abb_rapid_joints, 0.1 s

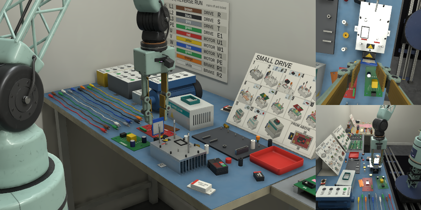R joints -28 41 115 0 24 118, 644 323 128, 0 0 -100, -100 1 0, 49. Torso joints 191. Base. Camera -235 -977 734, 53 78 -34, 82 -57 -3
MoveAbsJ [-27.7,41.3,114.7,0.2,24.1,118.2], vmax, fine, tool0;
g_MoveTo 48.8;
Set_torso [191.1];
Set_base [0.0,0.0,0.0];

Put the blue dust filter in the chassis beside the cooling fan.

MoveAbsJ [-27.9,41.9,114.5,-0.5,23.8,119.0], vmax, fine, tool0;
g_MoveTo 45.7;
